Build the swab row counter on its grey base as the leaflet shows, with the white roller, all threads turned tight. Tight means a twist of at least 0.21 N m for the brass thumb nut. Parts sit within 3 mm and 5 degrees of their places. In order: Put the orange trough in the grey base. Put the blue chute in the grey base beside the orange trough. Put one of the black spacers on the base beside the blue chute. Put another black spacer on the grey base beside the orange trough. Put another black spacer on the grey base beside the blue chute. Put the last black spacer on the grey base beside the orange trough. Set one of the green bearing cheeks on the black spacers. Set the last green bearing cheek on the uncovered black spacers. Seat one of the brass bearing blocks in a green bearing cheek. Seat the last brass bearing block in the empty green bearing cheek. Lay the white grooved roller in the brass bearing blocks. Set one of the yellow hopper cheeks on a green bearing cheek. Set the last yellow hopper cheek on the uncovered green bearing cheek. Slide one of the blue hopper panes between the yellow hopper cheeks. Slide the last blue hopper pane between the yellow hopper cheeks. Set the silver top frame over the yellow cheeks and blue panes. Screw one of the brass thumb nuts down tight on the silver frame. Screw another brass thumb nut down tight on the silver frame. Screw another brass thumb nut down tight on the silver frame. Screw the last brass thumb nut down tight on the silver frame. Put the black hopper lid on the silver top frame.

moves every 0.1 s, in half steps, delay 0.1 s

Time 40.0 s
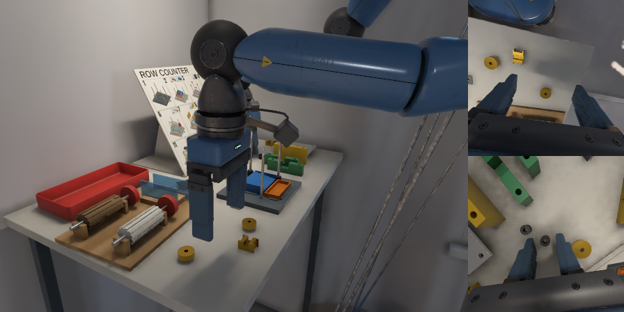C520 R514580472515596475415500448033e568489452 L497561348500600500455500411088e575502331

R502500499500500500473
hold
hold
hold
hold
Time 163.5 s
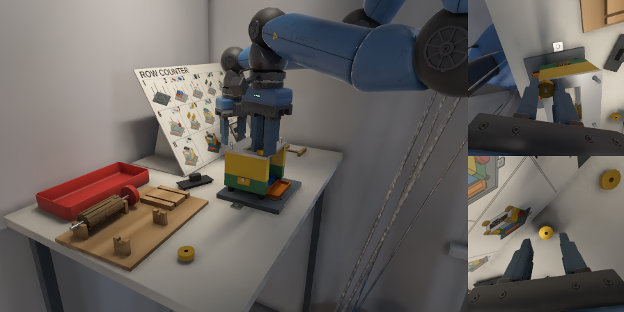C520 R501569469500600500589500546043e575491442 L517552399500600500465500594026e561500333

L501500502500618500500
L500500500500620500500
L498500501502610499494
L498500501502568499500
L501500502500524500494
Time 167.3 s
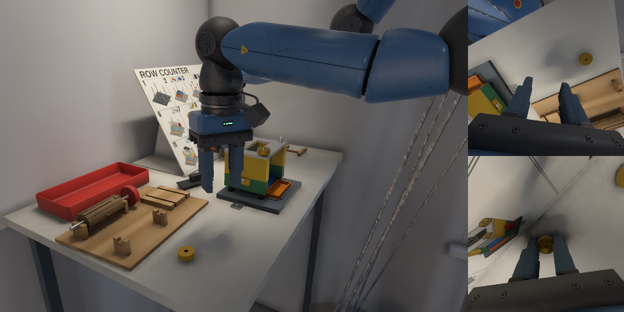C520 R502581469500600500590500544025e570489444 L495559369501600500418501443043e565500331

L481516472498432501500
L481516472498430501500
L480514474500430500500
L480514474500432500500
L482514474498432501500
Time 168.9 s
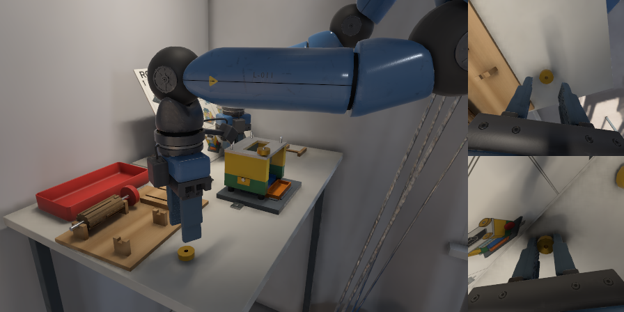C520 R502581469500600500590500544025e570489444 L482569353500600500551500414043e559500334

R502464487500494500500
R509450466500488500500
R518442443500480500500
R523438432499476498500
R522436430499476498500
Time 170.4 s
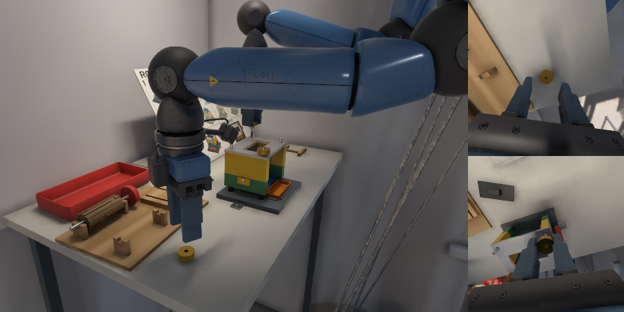C520 R513547431502600499559500581025e591498429 L483569353500600500551500414043e559500334

hold
hold
hold
R502502499
R503506501
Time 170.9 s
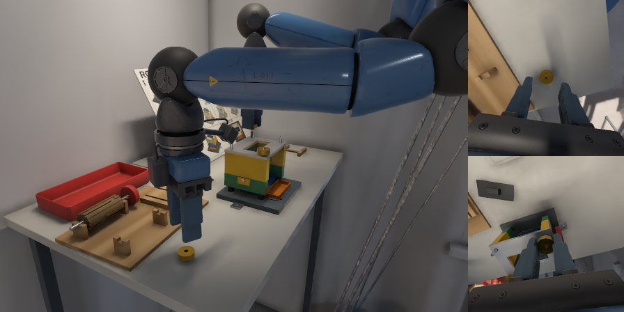C520 R513547431502600499559500581025e591498429 L483569353500600500551500414043e559500334

R503508501
R500508500
R500508500
R500510500
R500510500
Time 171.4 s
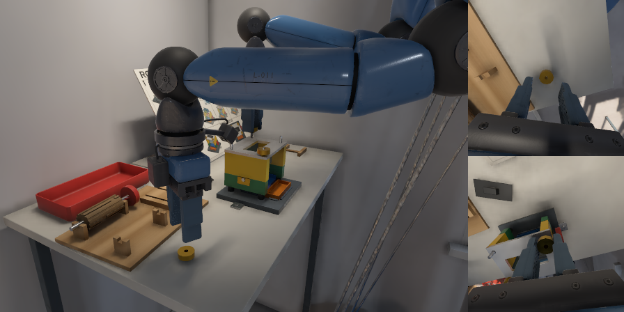C520 R513550431502600499559500581025e592498429 L483569353500600500551500414043e559500334

R500510500
R502510499
R502508499
R500500500
hold
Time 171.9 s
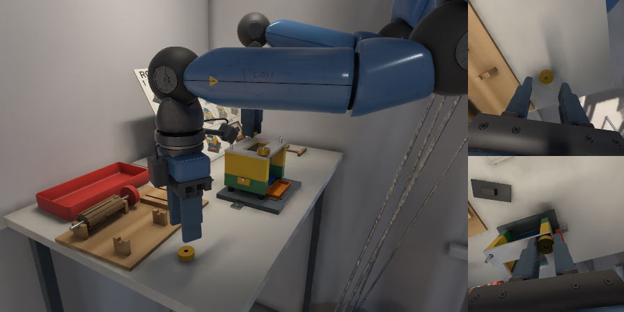C520 R513551431501600499559500581025e592498429 L483569353500600500551500414043e559500334

hold
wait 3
R502500499500508500500
R502500499500546500500
R502500499500588500500
R502500499500606500500
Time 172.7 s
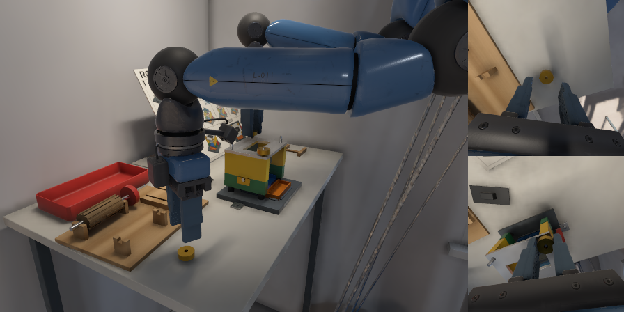C520 R513551431501600499577500564025e592498429 L482569353501600500551500414043e559500334

R502500499500608500500
R502500499500608500500
R502500499498608501500
R500500500498608501500
R500500500500608500500
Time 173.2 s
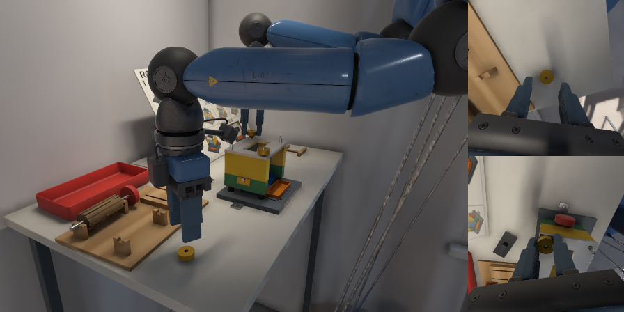C520 R513551431499600498594500466025e593498429 L482569353501600500551500414043e559500334

R502500499500610500500
R502500499498610501500
R502500499498608501500
R502500499500608500500
R502500499500608500500
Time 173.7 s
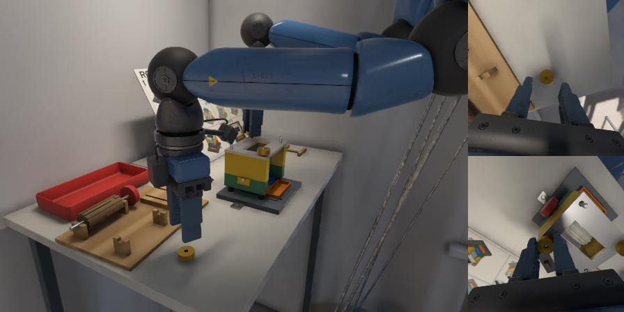C520 R513552431498600500518500402025e594498429 L482569353501600500551500414043e559500334

R502500499498608501500
R502500499498608501500
R502500499498608501500
R502500499498608501500
R502500499498608501500
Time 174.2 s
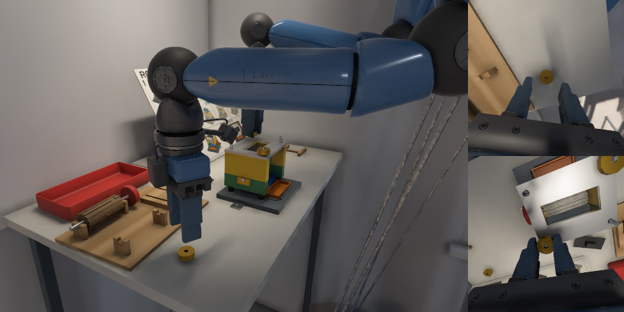C520 R513552431499600502424500435025e593498429 L482569353501600500551500414043e559500334

R502500499498610501500
R502500499498610501500
R502500499498608501500
R502500499498608501500
R502500499498608501500
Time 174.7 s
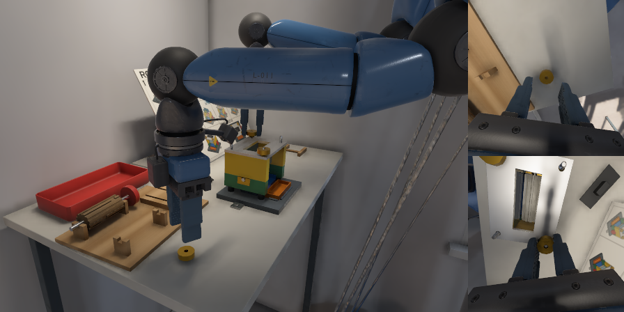C520 R513552431501600502410500543025e592498429 L482569353501600500551500414043e559500334

R502500499498608501500
R502500499500608500500
R502500499500602500510
R502500499500564500500
R502500499500522500500
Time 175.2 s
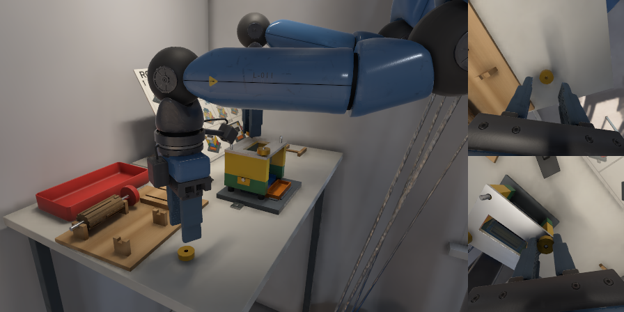C520 R513552431502600501477500597025e592498429 L482569353501600500551500414043e559500334

hold
hold
hold
hold
hold
hold
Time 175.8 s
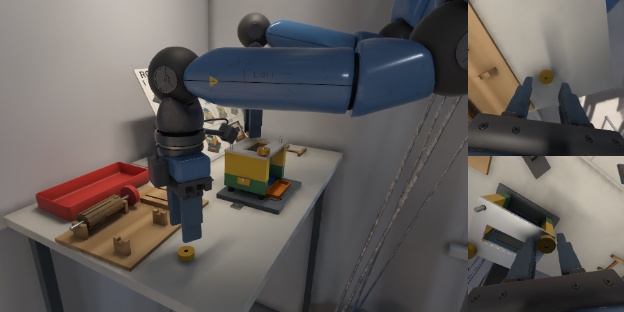C520 R513552431502600501479500598035e592498429 L482569353500600500551500414043e559500334

hold
R500498500499454503500
R500498500497406504500
R500500500499392503500
R500500500500390500500
R500500500500390500500
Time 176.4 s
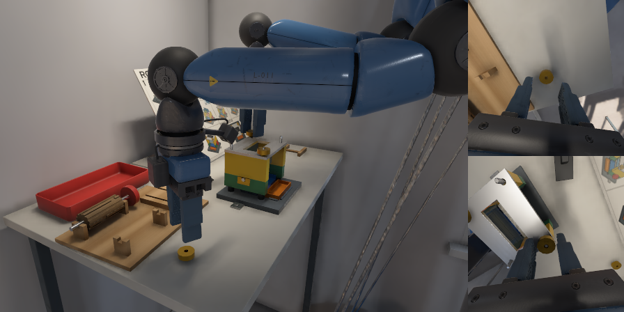C520 R513552431499600500423500563035e593498429 L483569353500600500551500414043e559500334

R500500500500390500500
R502500499502390499500
R502500499502390499500
R500500500500390500500
R501500502500392500500
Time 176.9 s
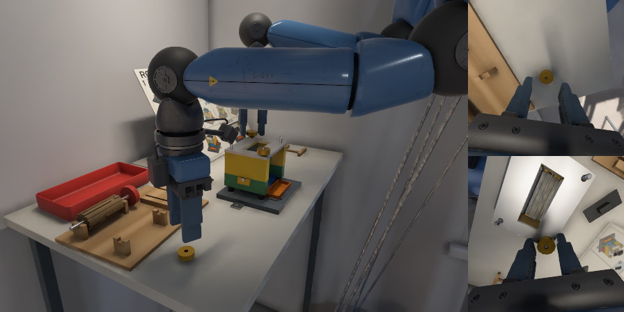C520 R513552431500600500412500453035e593498429 L483569353500600500551500414043e559500334

R501500502500392500500
R500500500500390500500
R500500500500390500500
R500498500502390499500
R500498500502392499500
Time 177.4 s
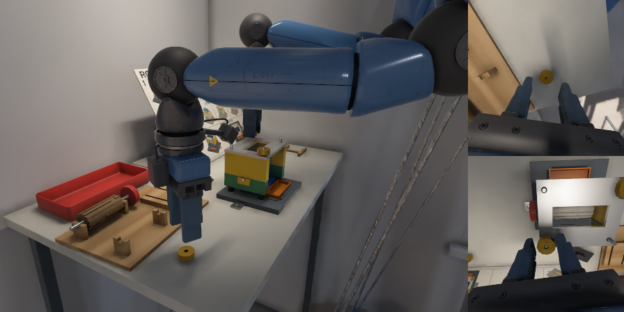C520 R513552431500600500486500401035e593498429 L483569353500600500551500414043e559500334

R499500498500390500500
R500500500500390500500
R500500500500392500500
R502500499500392500500
R500498500500390500500
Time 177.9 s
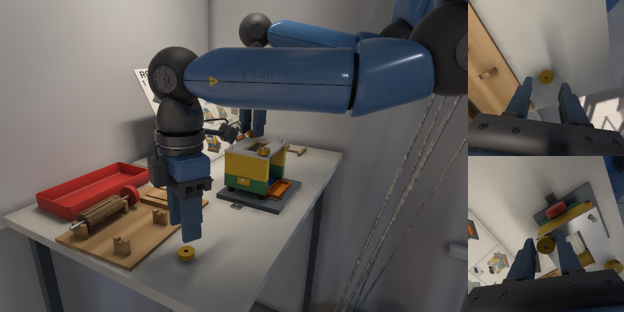C520 R513552431500600500579500439035e593498429 L483569353500600500551500414043e559500334

R500498500500390500500
R500500500501390502500
R500500500501390502500
R502500499502390499500
R502500499502390499500
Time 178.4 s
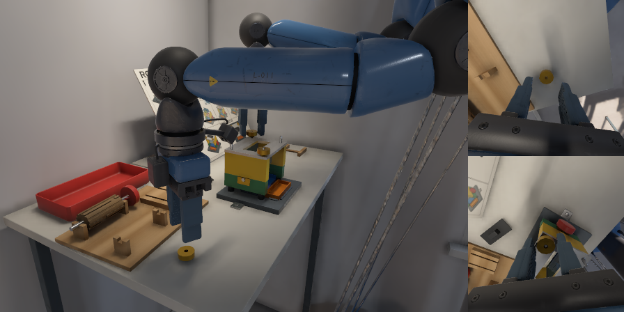C520 R513552431500600500592500539035e593498429 L483569353500600500551500414043e559500334

R500500500500398500482
R500498500500438500500
hold
R500500500
R500500500500500500500
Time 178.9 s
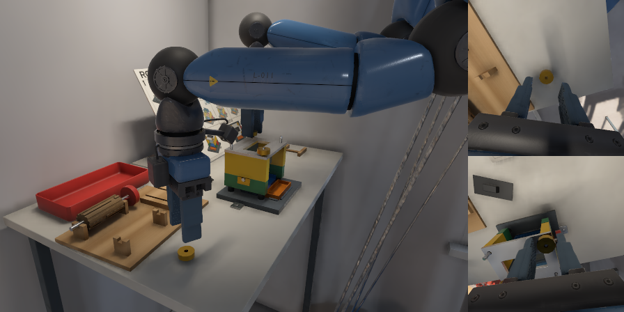C520 R513552431500600500554500584025e593498429 L483569353500600500551500414043e559500334

R500500500
R500500500500508500500
R500500500498548501500
R500500500498588501500
R500500500500606500500
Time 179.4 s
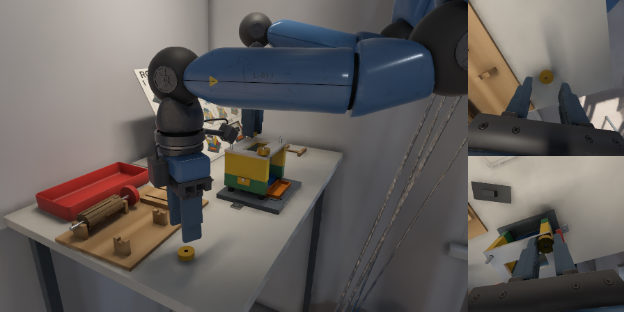C520 R513552431500600500580500560025e593498429 L482569353500600500551500414043e559500334

R500500500500610500500
R500500500498610501500
R501500502500610500500
R501500502500608500500
R501500502500610500500
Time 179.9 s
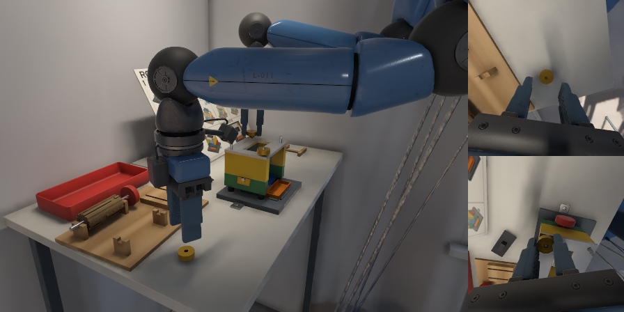C520 R513552431500600500595500470025e592498429 L482569353500600500551500414043e559500334

R503500501500610500500
R503500501500610500500
R503500501500610500500
R503500501500610500500
R503500501500610500500
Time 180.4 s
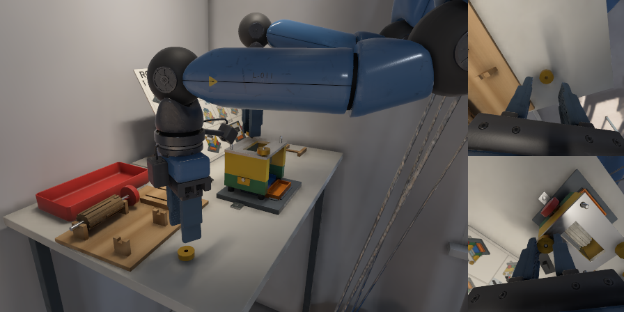C520 R513552431500600500521500402025e592498429 L482569353501600500551500414043e559500334

R502500499500610500500
R502500499500610500500
R502500499498608501500
R502500499500610500500
R502500499500610500500
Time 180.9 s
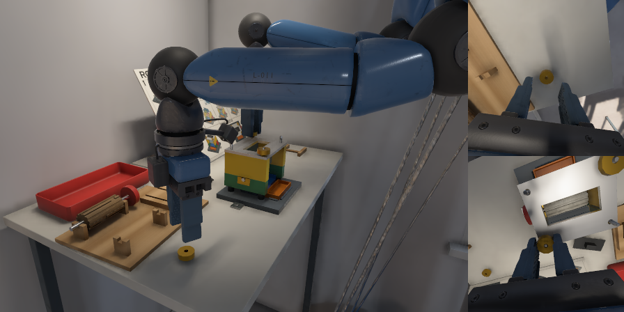C520 R513552431500600500425500434025e592498429 L482569353500600500551500414043e559500334

R502500499498610501500
R502500499498610501500
R502500499498610501500
R501500497500608500500
R501500497500608500500
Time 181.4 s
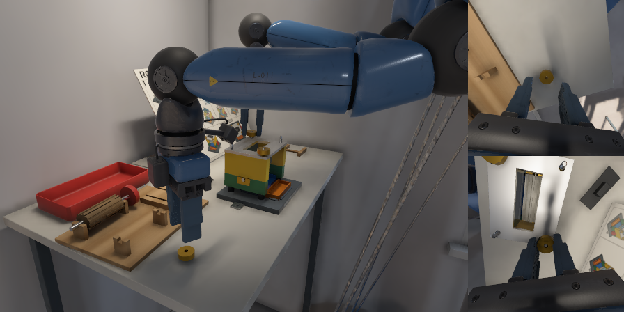C520 R513552431500600500406500533025e592498429 L482569353500600500551500414043e559500334

R501500497498610501500
R501500497498610501500
R499500498500602500510
R500500500500564500500
hold
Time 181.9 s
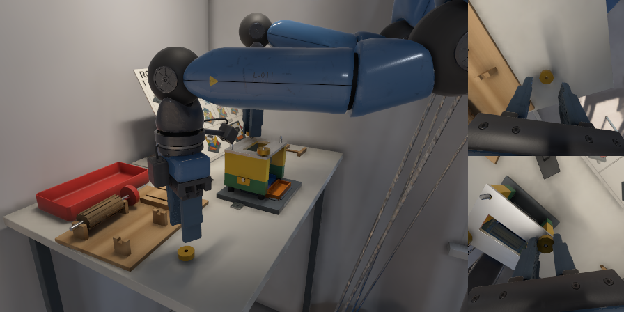C520 R513552431500600500477500597025e593498429 L483569353500600500551500414043e559500334

R500500500500504500500
hold
hold
hold
hold
R500500500501452502500
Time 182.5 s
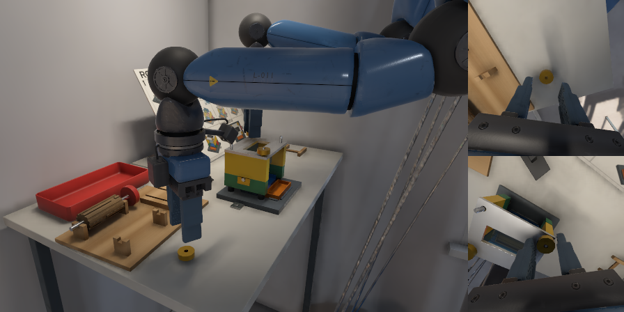C520 R513552431500600500474500597035e593498429 L483569353500600500551500414043e559500334

R500500500501406502500
R500500500500392500500
R500500500500392500500
R500500500500390500500
R502500499502390499500
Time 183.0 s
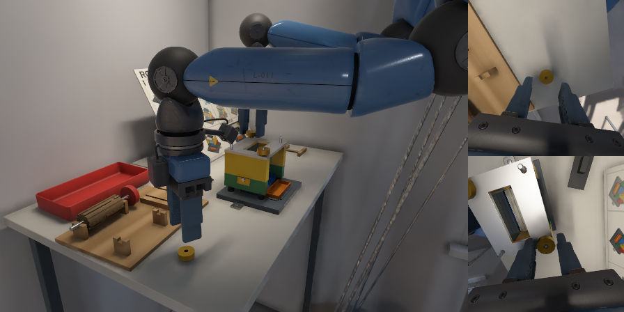C520 R513552431499600500404499526035e593498429 L483569353500600500551500414043e559500334

R502498499502390499500
R500498500500390500500
R500500500500390500500
R500500500500390500500
R500500500500390500500
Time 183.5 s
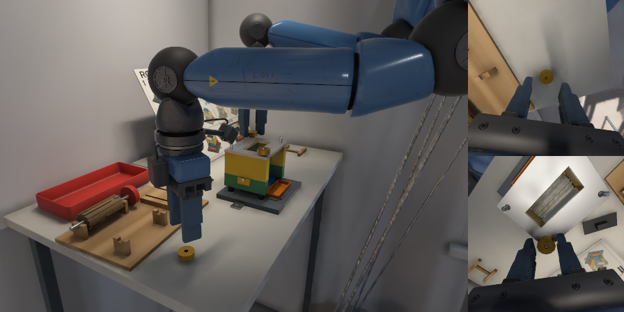C520 R513552431499600500430499429035e593498429 L483569353500600500551500414043e559500334

R500500500502390499500
R500500500502392499500
R500498500500390500500
R500498500500390500500
R502500499500390500500
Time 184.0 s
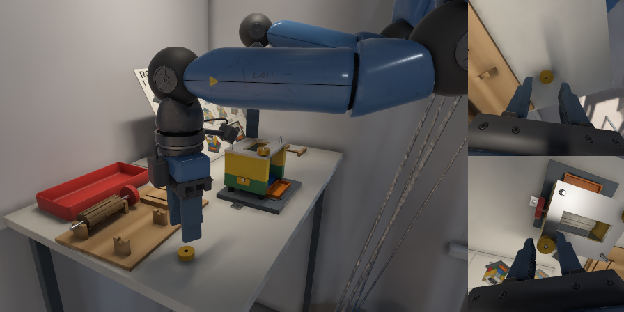C520 R513552431500600500528500404035e593498429 L483569353500600500551500414043e559500334

R500500500500390500500
R500500500502392499500
R500500500503392501500
R500500500500390500500
R500500500500390500500
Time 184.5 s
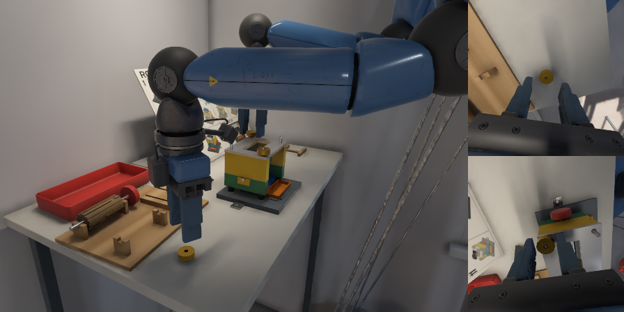C520 R513552431500600500597500477035e593498429 L483569353500600500551500414043e559500334

R500498500500390500500
R502498499500390500500
R500500500500392500500
R500500500500392500500
R500500500501398502482
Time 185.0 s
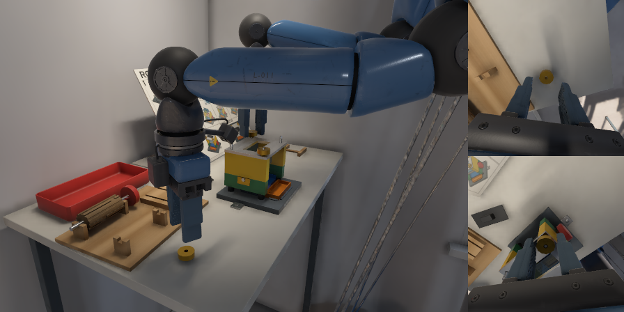C520 R513552431500600500569500572035e592498429 L483569353500600500551500414043e559500334

R500500500501436502500
hold
hold
hold
hold
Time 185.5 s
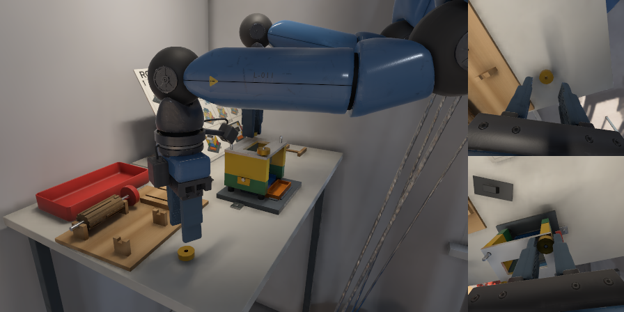C520 R513552431500600500554500584025e593498429 L483569353500600500551500414043e559500334

R500498500500508500500
R500498500500546500500
R500498500500588500500
R500498500500606500500
R500498500498610501490
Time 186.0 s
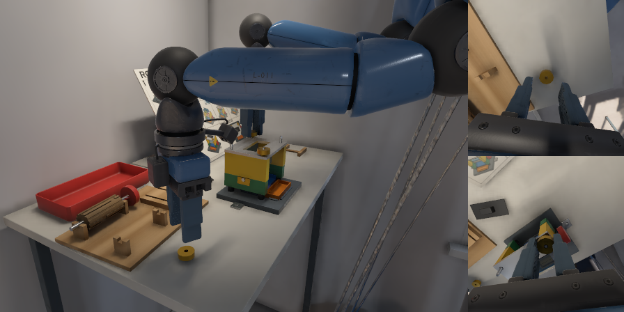C520 R513552431500600500595500532025e593498429 L482569353500600500551500414043e559500334

R500498500498610501500
R500498500498610501500
R500498500498610501500
R502498499498610501500
R502498499498610501500
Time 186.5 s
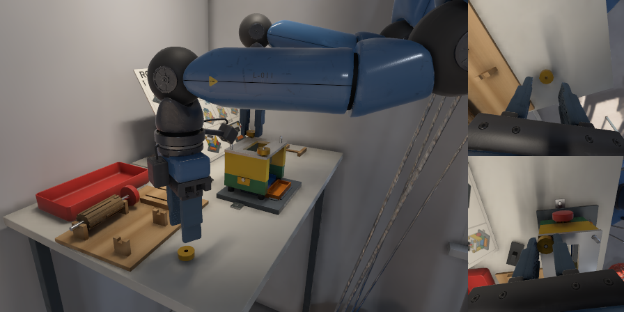C520 R513552431500600500574500433025e593498429 L482569353501600500551500414043e559500334

R502498499500610500500
R502498499500608500500
R502498499498608501500
R502498499498610501500
R502498499498610501500
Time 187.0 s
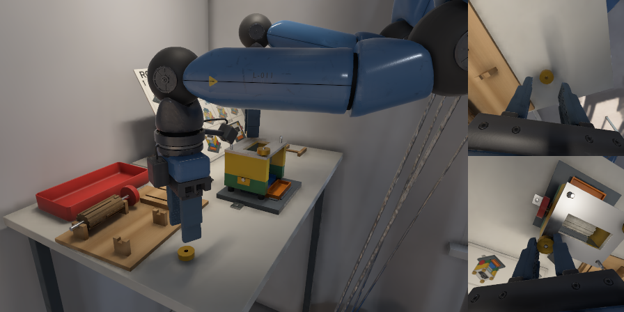C520 R513552431500600500489500401025e593498429 L482569353501600500551500414043e559500334

R502498499498610501500
R502498499498610501500
R502498499498610501500
R502498499498610501500
R502498499498610501500
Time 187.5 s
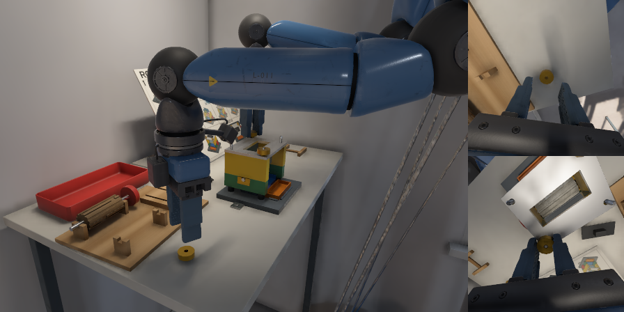C520 R513552431500600501404500471025e592498429 L482569353501600500551500414043e559500334

R502498499498610501500
R502498499498610501500
R502498499499610503500
R502498499499610503500
R502498499500610500500
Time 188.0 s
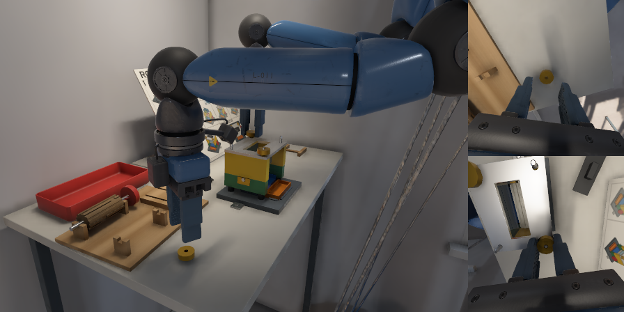C520 R513552431500600500421500561025e593498429 L482569353501600500551500414043e559500334

R502498499500608500500
R500498500500602500510
R500498500500564500500
R500498500500522500500
hold
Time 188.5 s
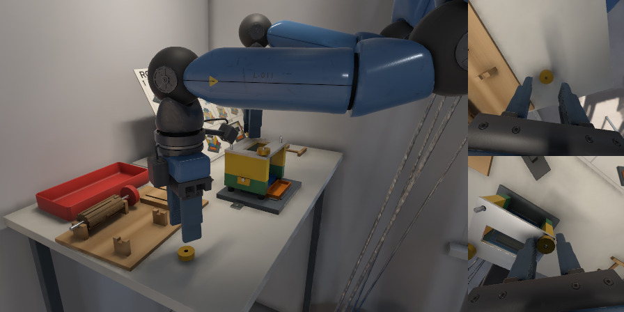C520 R513552431500600500480500598035e593498429 L483569353500600500551500414043e559500334

hold
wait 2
R502500499500454500500
R502500499501406502500
R500500500501392502500
R500500500500390500500
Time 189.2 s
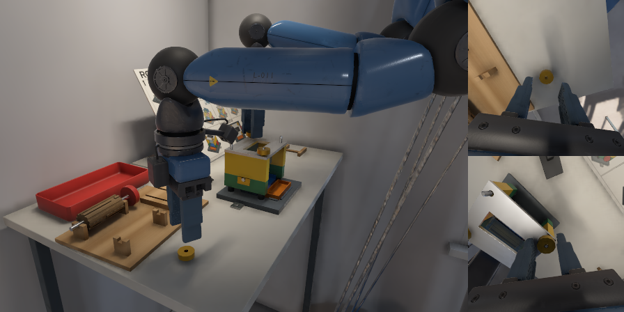C520 R513552431499600500438499579035e593498429 L483569353500600500551500414043e559500334

R500500500500390500500
R500500500500390500500
R500500500502390499500
R500500500502392499500
R500498500500392500500
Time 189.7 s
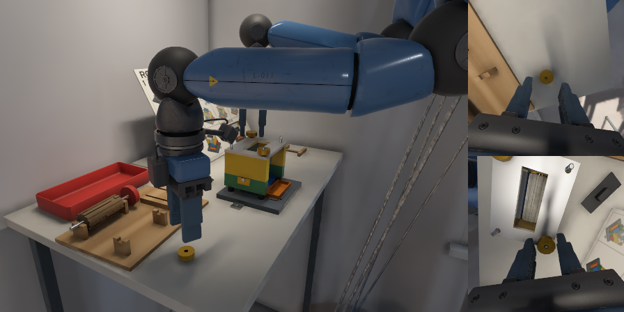C520 R513552431500600500403500475035e593498429 L482569353500600500551500414043e559500334

R500498500500390500500
R502500499500390500500
R502500499500390500500
R500500500502390499500
R500500500502390499500
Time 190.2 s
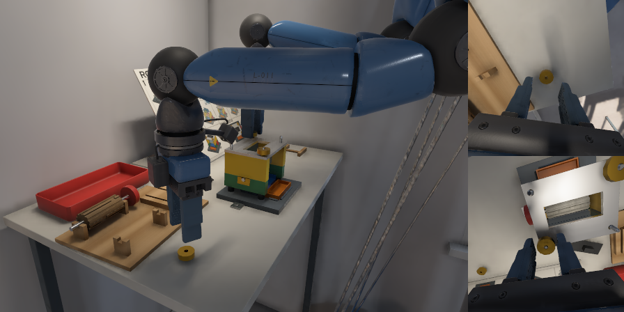C520 R513552431500600500465500406035e593498429 L483569353500600500551500414043e559500334

R500500500500390500500
R500498500500392500500
R500498500500392500500
R500500500500390500500
R500500500500390500500
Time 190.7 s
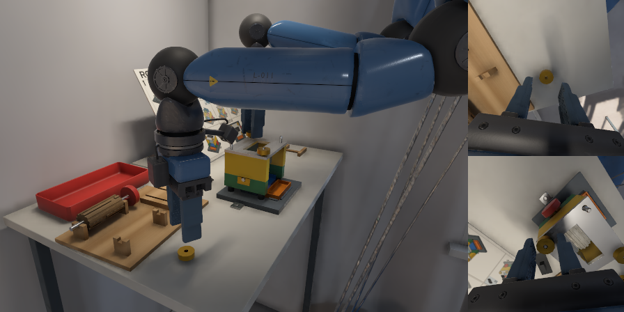C520 R513552431500600500564500423035e593498429 L483569353500600500551500414043e559500334

R500500500501390502500
R500500500501390502500
R500498500502390499500
R500498500502390499500
R500500500500392500500
